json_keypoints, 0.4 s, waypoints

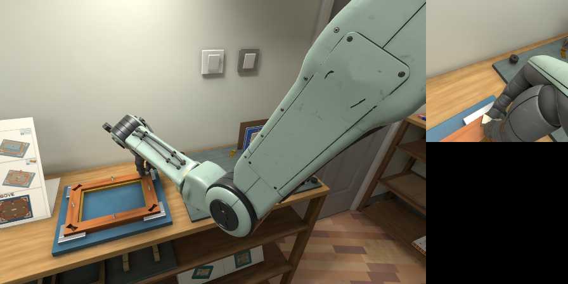R 669 88 62, 23 20 -95, 39 -92 -10, 0, tips 20 42 149, 23 67 151, 9 54 76, -14 51 68. Base. Camera 6 258 588, 71 -48 -52, -53 -85 5
{"arm": {"points": [641.7, 64.1, 176.4, 665.2, 97.5, 63.1, 673.0, 79.2, 61.1], "thumb": [19.7, 42.3, 148.9], "index": [22.9, 66.9, 151.0], "middle": [8.7, 53.8, 76.0], "ring": [-14.2, 51.4, 67.7]}, "base": [0.0, 0.0, 0.000]}

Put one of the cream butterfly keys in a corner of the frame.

{"arm": {"points": [641.8, 64.0, 176.2, 664.2, 99.9, 63.2, 674.0, 76.8, 60.7], "thumb": [19.6, 37.0, 148.7], "index": [22.4, 73.4, 150.5], "middle": [8.7, 53.3, 77.9], "ring": [-14.2, 51.0, 69.1]}}
